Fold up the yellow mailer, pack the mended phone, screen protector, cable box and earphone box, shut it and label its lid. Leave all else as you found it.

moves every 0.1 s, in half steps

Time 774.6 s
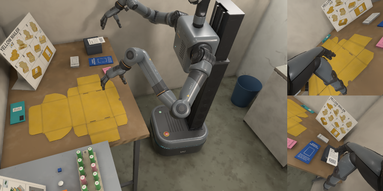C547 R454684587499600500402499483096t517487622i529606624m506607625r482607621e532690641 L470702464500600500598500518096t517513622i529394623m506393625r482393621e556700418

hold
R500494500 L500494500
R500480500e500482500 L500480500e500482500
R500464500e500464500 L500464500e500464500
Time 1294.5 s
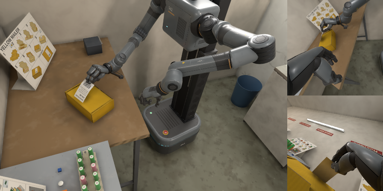C547 R438698461441534427486407467000t517541622i524553623m506551623r486543557e505695587 L520699427506600498594493466044t517484623i526423624m506423624r487460566e619610421

R508516509504500495500
R508516509506500496500m500489494
R508518507506500494500
R506518508506500494500
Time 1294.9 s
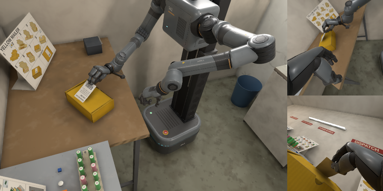C547 R440702463442540429482409463000t517541622i524553623m506551623r486543557e509697588 L520699427506600498594493466044t517484623i526423624m506423624r487460566e619610421

R506518508508500494500
R506520508511500493500
R506520506512500489500
R503514503
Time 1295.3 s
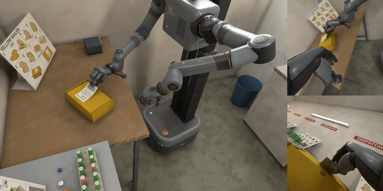C547 R441707464444548432477413457000t517541622i524553623m506551623r486543557e506695591 L520699427506600498594493466044t517484623i526423624m506423624r487460566e619610421

hold
hold
hold
hold
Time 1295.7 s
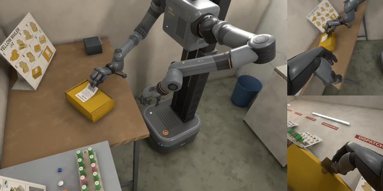C547 R441708465445549433476413456000t517541622i524553623m506551623r486543557e506695592 L520699427506600498594493466044t517484623i526423624m506423624r487460566e619610421

Rt502517492i499489495m500492495
Rt501506498i500496499m500497499
Rt500499500i500501500m500501500
Rt500499500i500501500
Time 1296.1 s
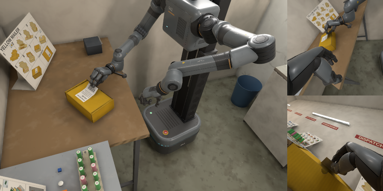C547 R441708465445549433476413456000t518540622i524553624m506551624r486543557e505695592 L520699427506600498594493466044t517484623i526423624m506423624r487460566e619610421

Rt500499500i500502500m500502500
Rt500498500i500503500m500503500
Rt500496500i500504500m500504500
Rt500496500i500502500
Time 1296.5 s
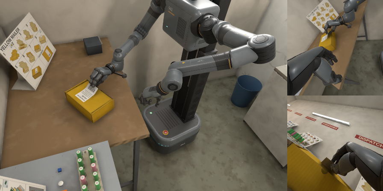C547 R441708465445549433476413456002t518537622i524557623m506555623r486543557e505695592 L520699427506600498594493466044t517484623i526423624m506423624r487460566e619610421

Rt500496500
hold
R501500503
R509498510
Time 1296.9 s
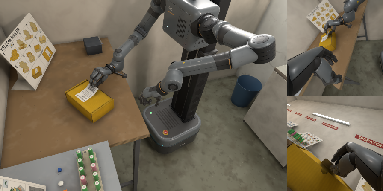C547 R441708464445549433476413456006t518534622i524557623m506556623r486543557e506695592 L520699427506600498594493466044t517484623i526423624m506423624r487460566e619610421

R515496518
R521496524t499501500
R524496529e512498532
R526494530e516498533
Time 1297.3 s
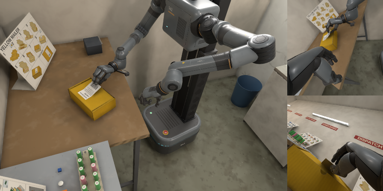C547 R445707468445549433476413456007t517534622i524557623m506556623r486543557e507695597 L520699427506600498594493466044t517484623i526423624m506423624r487460566e619609421

R525494527t500501500e515498530
R516496516e509500518
Rt500502499e503500505
hold
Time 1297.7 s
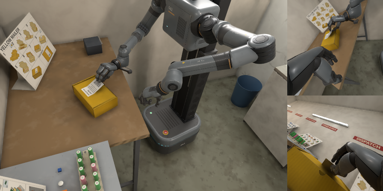C547 R449706473445549433476413456006t517534622i524557623m506556623r486543557e509694602 L520699427506600498594493466044t517484623i526423624m506423624r487460566e619609421

hold
Rt501501500
hold
Rt501500500
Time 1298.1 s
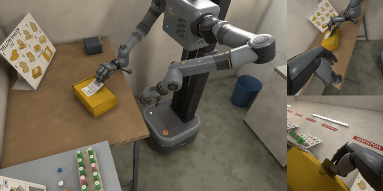C547 R449706473445549433476413456005t517536622i524557623m506556623r486543557e509694602 L520699427506600498594493466044t517484623i526423624m506423624r487460566e619609421

R502500501
hold
R502498501
hold
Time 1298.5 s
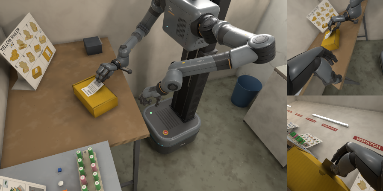C547 R449706473445549433476413456005t517535622i524557623m506556623r486543557e509694602 L520699427506600498594493466044t517484623i526423624m506423624r487460566e619609421

hold
hold
L454500505t500494500i500505500m500505500
Rt501501500 L406500510501500503500t500490500i499510500m500510500
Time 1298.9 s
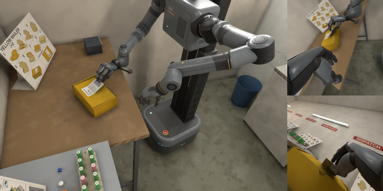C547 R449706473445549432476413456005t517535622i524557623m506556623r486543557e509694602 L516699427506600498594494466042t517483623i526424624m506424624r487460566e616611419

L385500514501500504500t500493499i500502500m500503499
L385500514501500504500t500501500i500500501m500501500
L387498515501500504500t500498500i500503500m500503500
L390498513501500504500m500504501
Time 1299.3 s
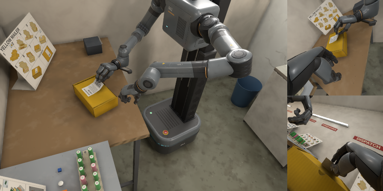C547 R449706473445549433476413456004t518536622i524557623m506556623r486543557e509694602 L491699430504600499594496466032t517477623i526429625m506429624r487460566e597623413

L390498513500500506500m500504500e405536495
Rt499500500 L387500515t500494499i500504499m500503499e403528505
L389502521501500504500t501484496i499508498m500507497r500500498
L394502534500500506500t500501500i500499500m500501500r500500501
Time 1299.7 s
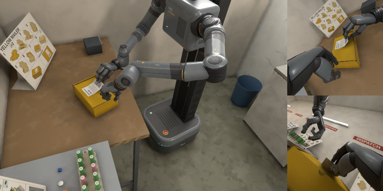C547 R449706473445549433476413456004t518536622i524557623m506556623r486543557e509694602 L470699433502600500594498466021t517472623i525434624m506434624r487460566e575631414

L403502549t500497500i500501500m500502500r500499499
L410504565500500506500t499508503i500496502m500496502r500500501
L412508572t499505501i500498501e415518539
L416512573r500500501
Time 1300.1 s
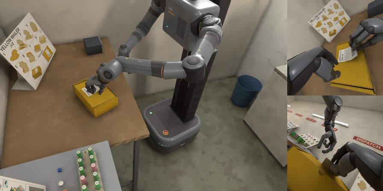C547 R449706473445549433476413456004t517536622i524557623m506556623r486543557e509694602 L449700445499600501594502466020t517471623i525434625m506435624r487460566e557636421

L422528567499500504500t500502500
L436546557
L464554532
L488552511
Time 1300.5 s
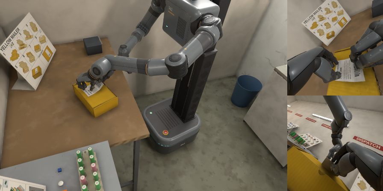C547 R449706473445549433476413456004t518536622i524557623m506556623r486543557e509694602 L434709459498600501594503466024t517474623i525433625m506433625r487460567e543642431

L501532498
R502500501 L503518497
R504504506 L501516498
R509506510
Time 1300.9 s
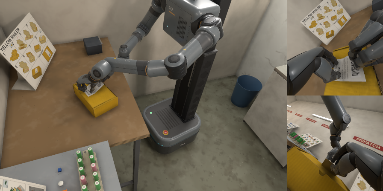C547 R450706473445549433476413456005t517535622i524557623m506556623r486543557e510694602 L433711459497600501594503466024t517473623i525433625m506433625r487460567e543644432

R516502514
R523500520e520502522
R532500530t500502499e530500531
R536500531t500500501i500502500m500504500r500498504e533500534 Lt498500501
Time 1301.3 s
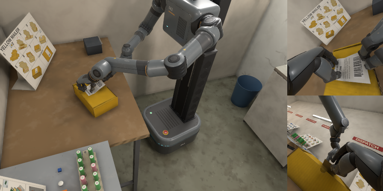C547 R455707478445549433476413456005t517536622i524557623m506556623r486543557e515695607 L433711460497600501594503466023t518473623i525433625m506433625r487460567e543644432

R521502518t500498501i500503501m500504501r500498506e522500522 Lt498501501
R505502504t500497501i500503501m500504501r500498507e508500507
Ri500502501r500499505
Ri500502500r500499504 L502516494
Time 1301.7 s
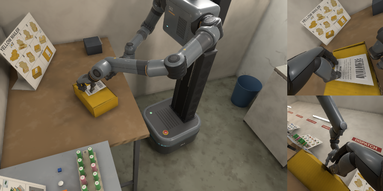C547 R458707481445549433476413456011t517533623i525560624m506561624r487540564e517695609 L433711460497600501594503466023t517473624i525433625m506433625r487460567e542644432

Rr500500502 Lt498501500
Ri500501500 Lt498502500
R497502497
R495504496
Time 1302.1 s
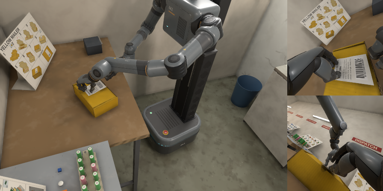C547 R458707481445549433476413456012t517533623i525562624m506561624r487540566e517695609 L433711460497600501594503466023t517472623i525433625m506433625r487460567e543644432

Lt497503501
hold
hold
hold
